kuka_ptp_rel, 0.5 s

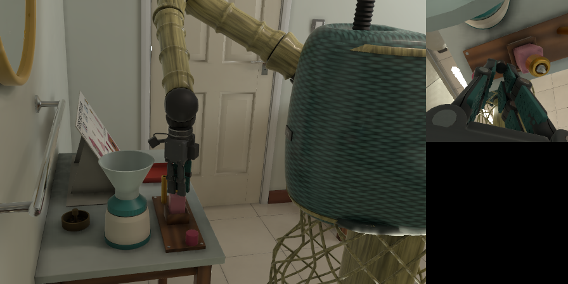R joints 120 22 54 131 -82 -55 124, 491 12 153, 0 0 -100, -44 -90 1, 15. Torso joints 660. Camera 526 1056 678, -11 -93 -35, -99 9 6

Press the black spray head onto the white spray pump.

PTP_REL {A1 3.85, A2 7.22, A3 -1.39, A4 4.84, A5 0.98, A6 -1.77, A7 -3.33}
GRIP(0.1)
